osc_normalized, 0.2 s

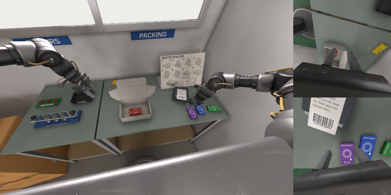R 479 -428 77, 17 3 -98, 15 -99 -1, 70. L 578 249 246, 0 -25 -97, 100 -1 1, 40. Base. Head -10 52. Camera 124 -13 713, 60 -11 -79, -18 -98 0

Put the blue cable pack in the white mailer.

[-0.034, -0.270, -0.022, 0.003, 0.001, -0.214, -0.27, 0.000, -0.002, 0.001, 0.000, 0.000, 0.000, 0.28, 0.000, 0.000, 0.000, 0.000, 0.000]
